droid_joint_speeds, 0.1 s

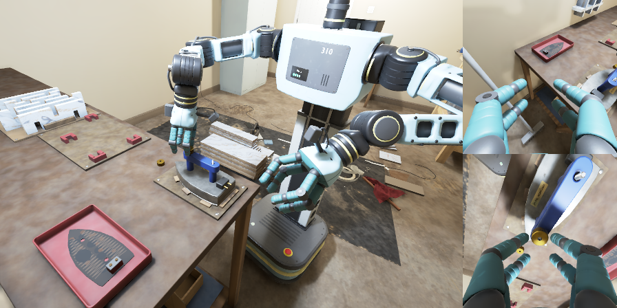R joints 82 26 -80 79 75 -96 9, 557 -131 124, 8 -9 -99, 75 66 0, 31, tips 19 -24 131, 19 24 131, -19 23 131, -19 -24 131. L joints 71 73 -79 120 -124 36 -58, 563 200 179, 72 -39 -57, -48 -88 0, 39, tips 19 28 131, 19 -28 131, -19 -28 131, -19 28 131. Torso joints 697. Base. Camera 866 359 491, -60 -57 -57, -71 70 5

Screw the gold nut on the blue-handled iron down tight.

[0.00, 0.08, -0.04, 0.09, 0.08, 0.32, -2.19, 0.72, 0.000, 0.000, 0.000, 0.000, 0.000, 0.000, 0.000, 0.000, 0.000, 0.000, 0.000, 0.000, -0.01, 0.00, -0.01, 0.00, -0.02, -0.01, 0.01, 0.65, 0.000, 0.000, 0.000, 0.000, 0.000, 0.000, 0.000, 0.000, 0.000, 0.000, 0.000, 0.000, 0.006, 0.000, 0.000, 0.00]
